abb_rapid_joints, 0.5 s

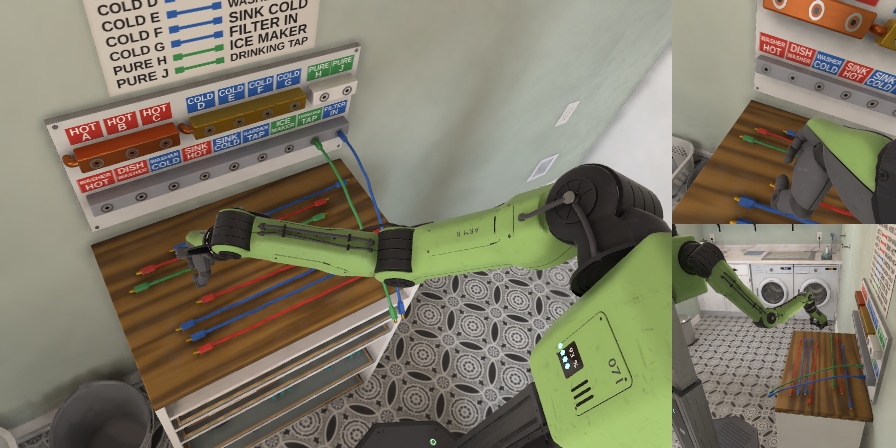R joints 26 19 70 -74 72, 603 -358 990, 18 28 -94, 33 -92 -21, 9, tips 17 29 107, 18 64 108, 6 43 74, -10 40 66. Torso joints 920. Base. Camera 479 174 1904, -15 -58 -80, -99 8 13
MoveAbsJ [25.7,19.2,70.2,-74.2,71.9], vmax, fine, tool0;
g_MoveTo 9.4;
Set_thumb [17.4,29.5,106.6];
Set_index [17.7,64.5,107.8];
Set_middle [6.5,43.2,73.8];
Set_ring [-9.9,40.0,65.9];
Set_torso [919.7];
Set_base [0.0,0.0,0.0];

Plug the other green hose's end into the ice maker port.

MoveAbsJ [25.2,19.4,71.0,-74.3,72.1], vmax, fine, tool0;
g_MoveTo 9.6;
Set_thumb [17.5,29.3,106.6];
Set_index [17.7,64.1,107.9];
Set_middle [5.7,43.3,73.8];
Set_ring [-9.9,39.9,66.0];
Set_base [76.3,-1.6,-2.3];
